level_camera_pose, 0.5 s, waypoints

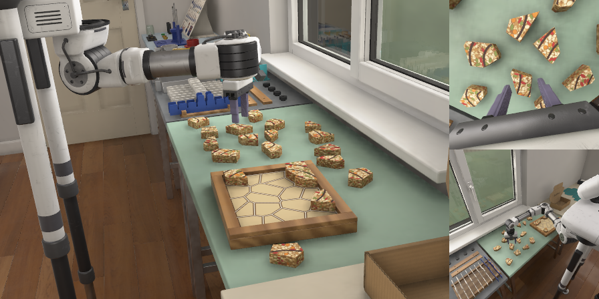R 14 483 1502, 0 100 -1, -46 -1 -89, 55. Base. Camera 542, -3 37 93, 100 7 0
R503621625500600499454499411055 B500500500

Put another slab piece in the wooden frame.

R503629626500600500455500411055
